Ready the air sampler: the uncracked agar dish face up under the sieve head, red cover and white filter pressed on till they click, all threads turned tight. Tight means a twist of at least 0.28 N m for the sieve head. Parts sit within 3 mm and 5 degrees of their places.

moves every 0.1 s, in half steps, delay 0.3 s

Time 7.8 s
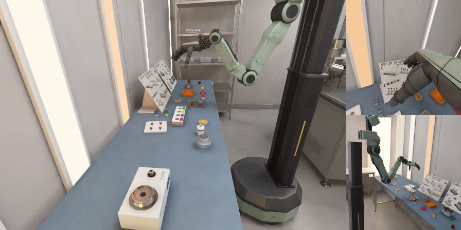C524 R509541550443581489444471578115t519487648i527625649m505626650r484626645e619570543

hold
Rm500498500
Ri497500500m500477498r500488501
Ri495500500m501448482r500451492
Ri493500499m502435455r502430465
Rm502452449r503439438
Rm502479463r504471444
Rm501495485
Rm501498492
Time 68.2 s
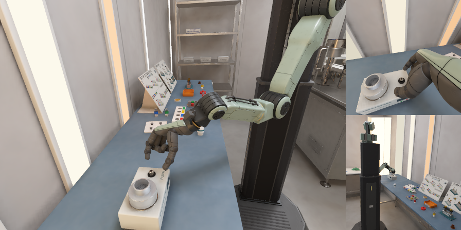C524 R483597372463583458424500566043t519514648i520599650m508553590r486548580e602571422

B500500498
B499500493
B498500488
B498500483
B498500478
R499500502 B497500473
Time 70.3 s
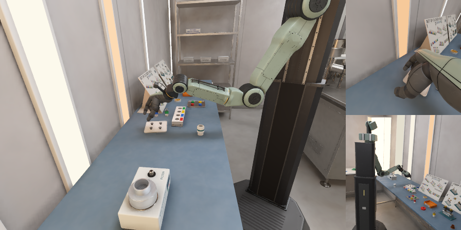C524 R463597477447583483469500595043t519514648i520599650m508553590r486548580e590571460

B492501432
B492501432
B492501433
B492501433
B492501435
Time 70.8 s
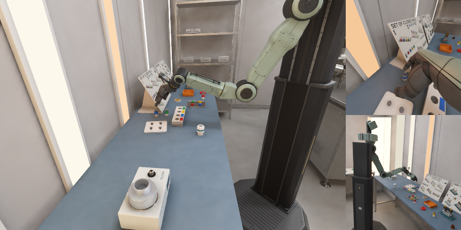C524 R474597529444583498496500600043t519514648i520599650m508553590r486548580e592571478

B493501437
B493501440
B493501442
B493501445
B494501449
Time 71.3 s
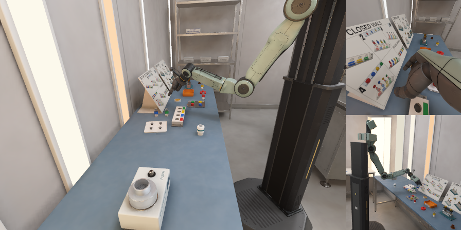C524 R497597573446583512521500598043t519514648i520599650m508553590r486548580e599571495

B495501452
B495501456
B495501459
B496501464
B497501469
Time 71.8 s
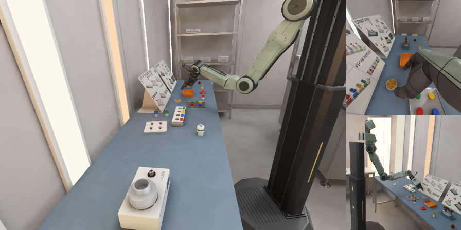C524 R524597604449583522540500592043t519514648i520599650m508553590r486548580e607571506

R499500498 B497501473
R497500497 B497501477
B498501482
R499498498 B499501488
B500500493
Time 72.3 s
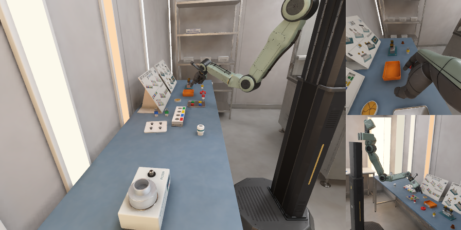C524 R543597620452583529552500586043t519514648i520599650m508553590r486548580e613571512

hold
hold
hold
hold
E504500
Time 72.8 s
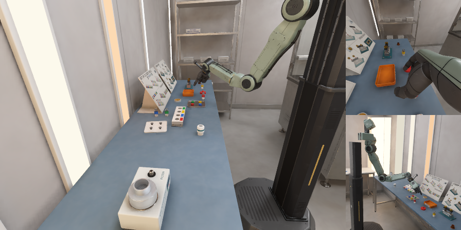C524 R548597624453583530554500584043t519514648i520599650m508553590r486548580e614571513

E524500
E554500
E583500
E596500
E588500
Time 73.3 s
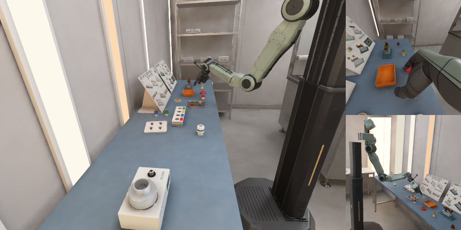C524 R548597624453583530554500584043t519514648i520599650m508553590r486548580e614571513

E561500
hold
hold
hold
hold
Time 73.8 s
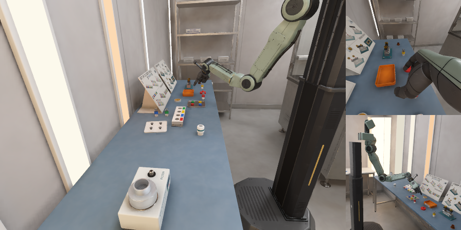C524 R548597624453583530554500584043t519514648i520599650m508553590r486548580e614571513

hold
hold
R518510514500504502500
R536520531502510501500
R554530545503514503500
R566536554503516503500
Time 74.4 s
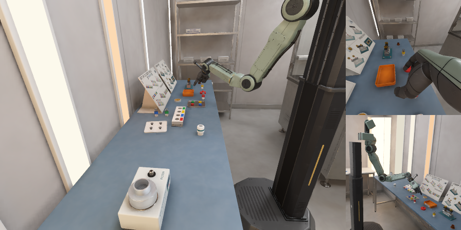C524 R548597624453583531555500584043t519514648i520599650m508553590r486548580e614571514

R572542561503518503500
R570542562505520505500
R558542556505518503500
R542542548502514501500
R519536537502508501500
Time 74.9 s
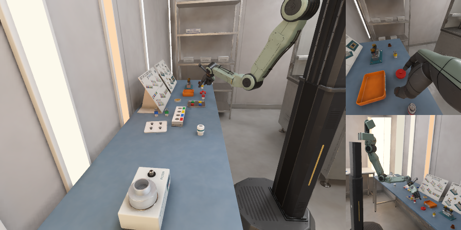C524 R565607639456581539566500575043t519514648i520599650m508553590r486548580e618569519

R499528523
R494514510500502500500
R496504501
hold
hold
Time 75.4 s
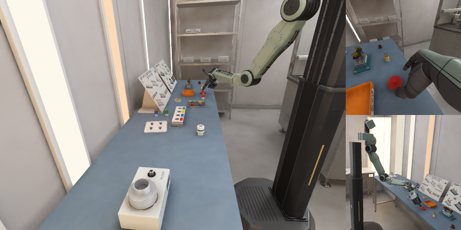C524 R571617650457579544572500569043t519514648i520599650m508553590r486548580e616566526

hold
R500500500
hold
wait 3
R500500498
hold
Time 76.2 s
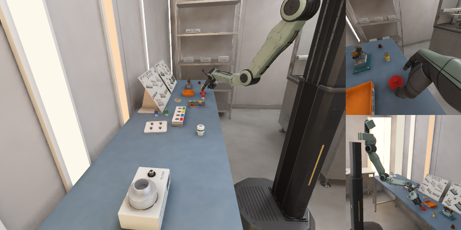C524 R571617650458579544573500569043t519514648i520599650m508553590r486548580e616566526

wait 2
R492514508
R485528516
R484534518502500500500
R484534518t500503500i500498500
R487528515t500506500i500495500
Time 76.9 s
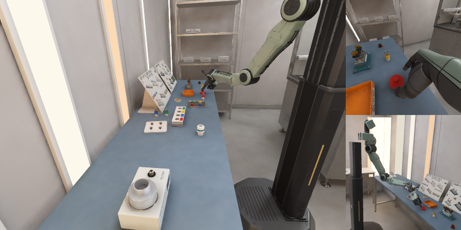C524 R569620651458579544573500569043t519514648i520599650m508553590r486548580e614564528

R491518512i500491500
R495510505t500505500i500495500
Ri500495500
Rt500499500i500499500
Rt500504500i500494499m500500499r500501499
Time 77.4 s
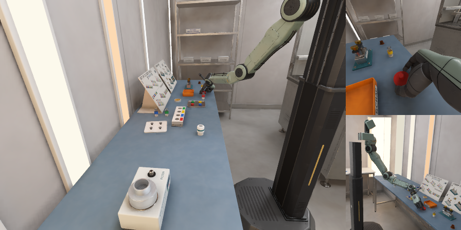C524 R566627655458579545573500569035t519519648i520592650m508553590r486548580e610558535

Rt501509500i501490499m500499496r500500496
Rt501513499i502488499
Rm500500496r500500496
Rt500514498i501487498m500500496r500500497
R500496500m500500496r500500497
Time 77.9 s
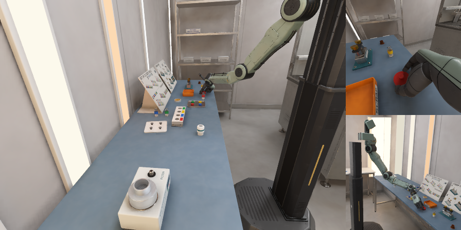C524 R566627655458579545573500569032t520520649i520590650m508552587r486548576e610558535

R500474498m500500496r500501497
R499450494i502487498m500500496r500501497
R493438479500496500500
R490436465500494500500m500500496r500501497
R484444448500490500500
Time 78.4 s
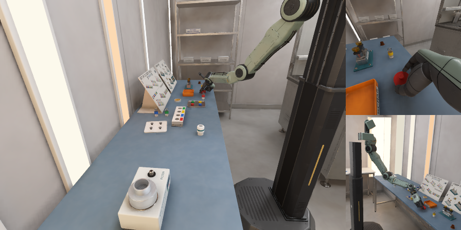C524 R566621655458579545573500569031t519520649i519590650m508552581r486549572e611560532

R476460423500486500500
R472478406500482500500m500502499r500501498
R468488399500480500500
R468492397500480500500
R468494397498482500500
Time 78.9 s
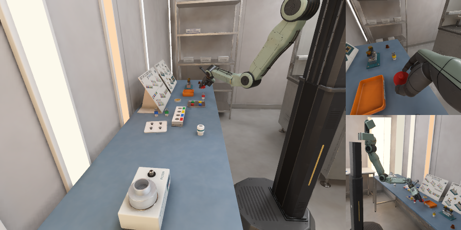C524 R561608637453579540565500576032t519521649i520590650m508553576r486550568e617570516

R466496397498480500500
R464496398500480502500
R464494399500480502500
R462494398498480500500
R460494398498480500500
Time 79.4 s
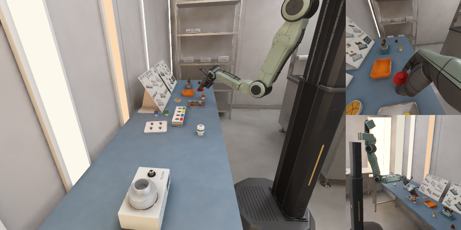C524 R552606608447579531550499586032t519521649i520590650m508554576r486551567e626578497

R458496401500480500500
R456496401498480500500
R453494402498480500500
R451494405498480500500
R449496405498480500500
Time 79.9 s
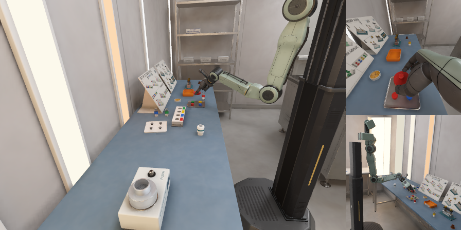C524 R542604579443579521534500594032t519521649i520590650m508554576r486551567e634580485

R447494406500482500500
R447494404500482500500
R445496406499480502500
R443494406499480502500
R445494404498480500500
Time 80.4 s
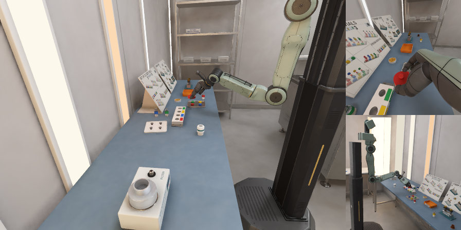C524 R528602552440579511518499598032t519521649i520590650m508554576r486551567e637580481

R449494403498480500500
R453494404498480500500
R456494401498480500500
R460494398500480500500
R466492397500480500500
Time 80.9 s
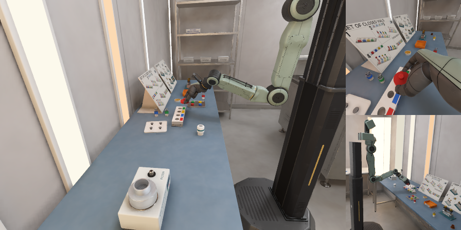C524 R515600525439579500500500600032t519521649i520590650m508554576r486551567e635580480

R470492396498480500500
R472492396498480500500
R476494395498480500500
R481494393498480500500
R485494393498480500500
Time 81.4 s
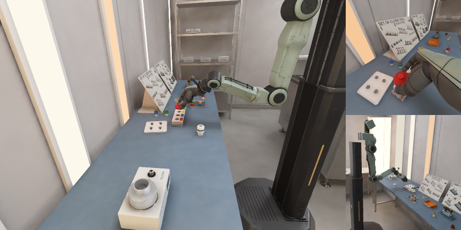C524 R506598496440579489482499598032t519521649i520590650m508554576r486551567e632580478

R487494392498480500500
R490494394500480500500
R489494392500480500500
R487492392498480499500
R484492395498480499500
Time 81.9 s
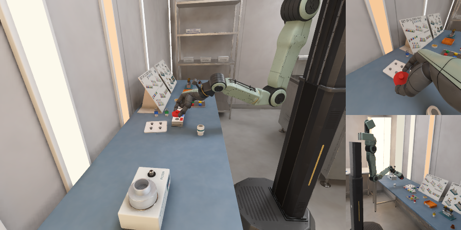C524 R503596465443579479465499594032t519521649i520590650m508554576r486551567e628580475

R484494395498480500500
R481492393498480500500
R479492394500480500500
R477492394500480500500
R476492395498480500500
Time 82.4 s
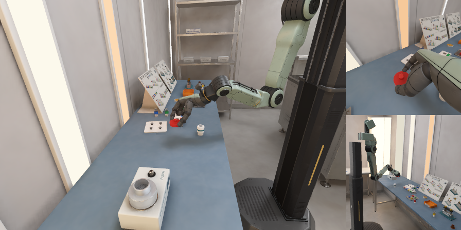C524 R500594435448579468448500586032t519521649i520590650m508554576r486551567e621578468

R474492397498480500500
R470492398500480500500
R468492399500480500500
R468492399498482500500
R466492397498482500500
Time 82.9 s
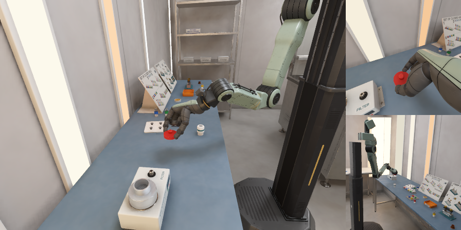C524 R494592405454579460433499574032t519521649i520590650m508554576r486551567e610573456

R466490397500480500500
R466490399500480500500t502514498r500501500
R468492405498482500500
R469492413498484500500
R475498430498486500500
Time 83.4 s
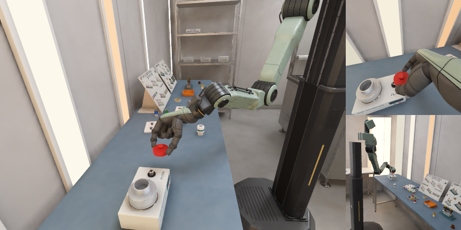C524 R486590375463579452421500561032t519521649i520590650m508554576r486551567e598563442

R484512459500492500500
R492518483500496500500
hold
hold
hold
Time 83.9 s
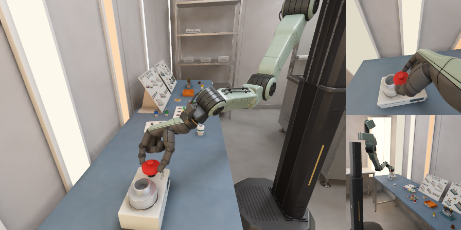C524 R481591359468579448415500553032t520521649i520590650m508554576r486552567e591554433

hold
R500500500
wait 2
R490502482
R477506464
R472508457
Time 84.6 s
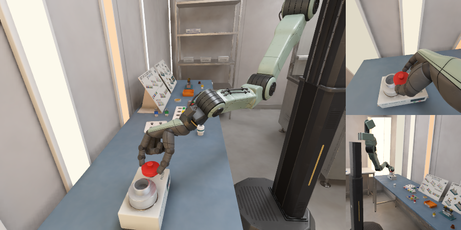C524 R481591359468579448415500553032t520521649i520590650m508554576r486552567e591554433

R474510461t499514498
R484512475
R493518489
R500522498
R500520500
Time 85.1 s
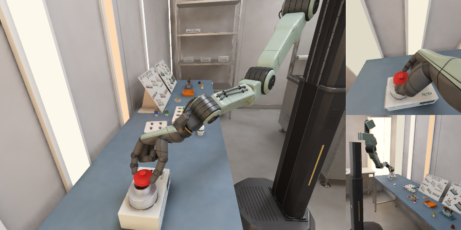C524 R475593349468579448415500552032t520521649i520590650m508554576r486552567e583542424

R500514500
R500504500
Rt501513498
hold
Rt501510499i501490499
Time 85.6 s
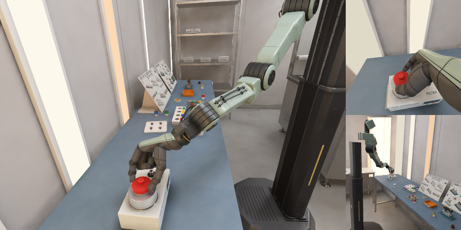C524 R474598349468579448415500552032t519521649i520590650m508554576r486552567e582541423

R500500500t500503500i500497500
Rt499500500i500501500
R500498500t499499500
Ri500501500
Rt500499500
Rt500497500i500503500
R500494500t500495500i500505500m500499504r500498503
R500488500t500496500m500499507r500497507
R500486498t501498500m500500507r500497508
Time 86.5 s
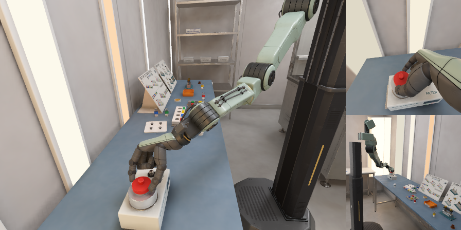C524 R474598349468579448415500553036t519518649i520593650m508554576r486552567e582541424

R500486500m500500507r500498508
R500488500m500499506r500500506
Rt500503500i500498500m499499506r500500504
Rt500506500i500495500
R500502500t500509500i500491500
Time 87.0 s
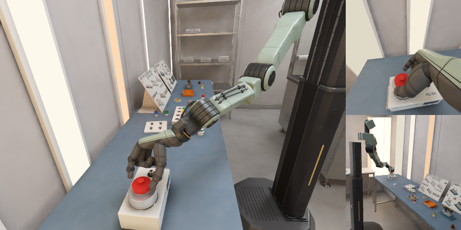C524 R474594349468579448415500553041t520514649i520597650m508553586r486548578e583541424

R500504500t500504500i500495500
Rt500504500i500495500
R500502500t500503500i500496500
R500506500
R500512500i500496499
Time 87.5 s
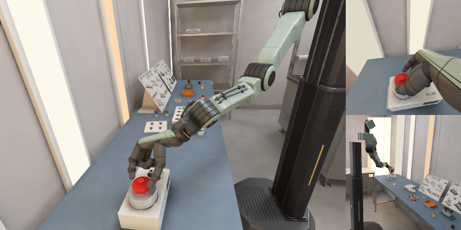C524 R474595349468579448415500552030t520522649i520590650m507552590r486548580e583541424

R500518500t500510498i501488498m500500497r500500498
R500524502t501517496i502482496m501500496r500500496
R502532501t500521495i502479495
R502540501t500518496i502483496m500500496r500500496
R502546500t499511498i501488497m500500496r500500497
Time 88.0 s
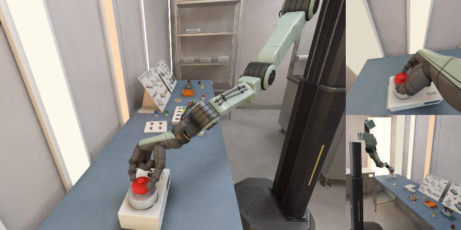C524 R474596348467578447415499552023t521526648i521584650m508552587r486548578e582540423

R502548500t498507499i500492499m500500496r500500497
R501546498t497505499i499494499m500500497r500501497
R501532498t497503500i499497500m500500501r501500500
R501516498t497499500i499501500m500500505r500500505
R501500498t496493501i498508501m500500507r500499507
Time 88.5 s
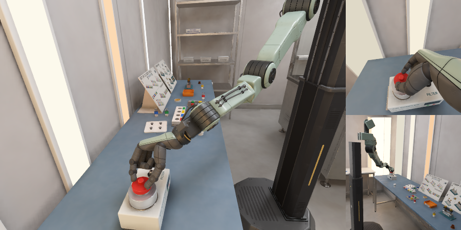C524 R474597349466577447415499552020t523528648i521582649m508552582r486549572e582539423

R502490500t496491501i498510501m500500503r500500506
R502488500t497490501i499511501m500500503
Rt499495500i499505500m500500502
Rt500499500i500500499
Rt500501500
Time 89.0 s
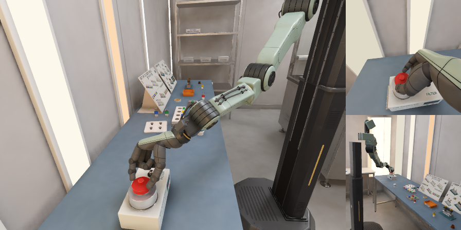C524 R474595348468579448415500552032t519521649i519592650m508552587r487548579e583541424

hold
hold
R507478511
R516458523500504500500t500501500i500499501
R526466541500510500500t501504499i501497500
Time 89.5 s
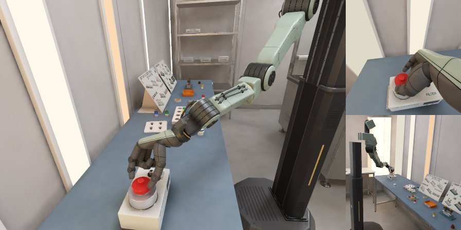C524 R474595348468579448415500553033t519520649i519592649m508552589r487548580e583541424

R537484555500514500500t500501500i500500501
R546498567500518500500
R553506578500522500500i500501500
R557514587500524500500
R558516589500524500500
